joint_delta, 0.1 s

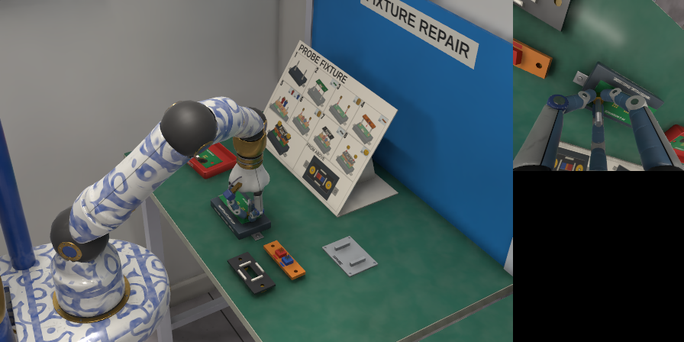R joints 32 39 63 113 -42 56 -47, 459 115 49, -1 1 -100, -15 99 1, 11, tips 0 -13 146, 11 6 147, -13 7 146. Torso joints 499. Base. Camera -8 -1093 1131, 30 75 -60, 93 -37 0

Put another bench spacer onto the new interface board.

R499500499500499499501499t500499500i501500501m500500500 B500500500
